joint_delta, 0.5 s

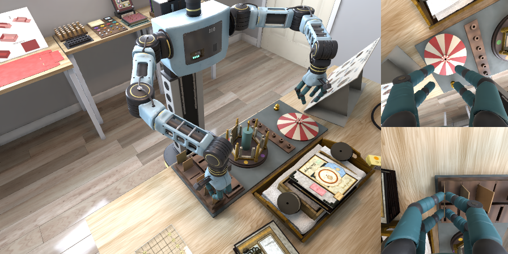R joints 83 38 -94 62 -91 79 22, 588 -285 103, 0 0 -100, -100 -5 0, 0, tips 19 -6 130, 19 7 131, -19 6 130, -19 -7 130. L joints 85 56 -84 98 -93 92 -72, 495 269 188, 0 0 -100, -40 -92 0, 36, tips 19 26 131, 19 -26 131, -19 -26 131, -19 26 131. Torso joints 684. Base. Camera 932 -556 870, -62 34 -71, 54 84 -7

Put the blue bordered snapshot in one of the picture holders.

R552536498587514545496501t500512494i500480489m500483491r500517491 L497501498501498496500499t500500500i500501500m500500500r500500500 T503 B500500500
